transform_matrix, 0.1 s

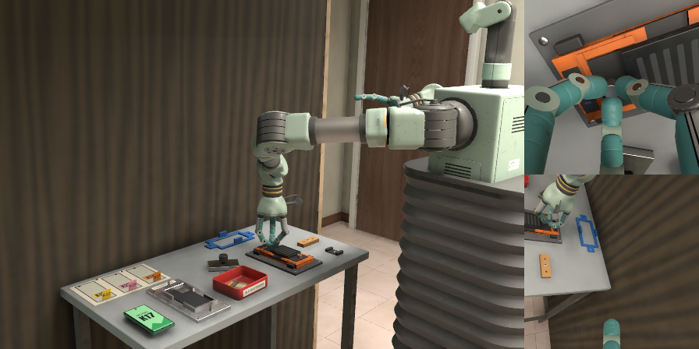R 470 -61 392, 41 85 -32, 91 -39 13, 142, tips 0 -82 147, 71 41 147, -71 41 147. L 523 288 43, -1 -1 -100, -96 -29 1, 8, tips 0 12 145, 10 -7 146, -11 -6 145. Camera -660 1285 648, 75 -61 -25, -63 -78 1
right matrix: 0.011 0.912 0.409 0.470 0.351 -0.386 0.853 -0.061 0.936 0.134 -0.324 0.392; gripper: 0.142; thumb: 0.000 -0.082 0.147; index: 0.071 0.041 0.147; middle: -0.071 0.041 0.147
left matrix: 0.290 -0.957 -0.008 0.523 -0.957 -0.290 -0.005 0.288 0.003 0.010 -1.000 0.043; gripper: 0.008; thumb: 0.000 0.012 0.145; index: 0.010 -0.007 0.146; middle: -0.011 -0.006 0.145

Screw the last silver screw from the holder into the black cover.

right matrix: 0.010 0.913 0.409 0.469 0.351 -0.386 0.853 -0.061 0.936 0.135 -0.324 0.391
left matrix: -0.361 -0.933 -0.011 0.523 -0.933 0.361 0.000 0.288 0.004 0.010 -1.000 0.043; gripper: 0.000; thumb: 0.000 0.003 0.140; index: -0.004 0.003 0.137; middle: 0.003 0.001 0.137
